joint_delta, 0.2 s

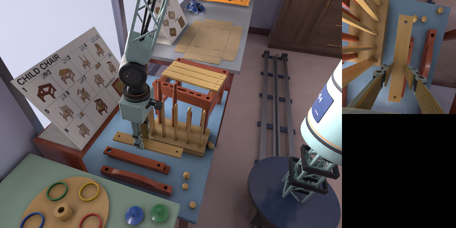R joints -21 62 99 -1 19 20, 774 289 131, 1 0 -100, -3 100 0, 45. Torso joints 226. Base. Camera 479 778 819, 24 -68 -70, -94 -33 0

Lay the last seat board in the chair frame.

R491458518509532511489 B500500500
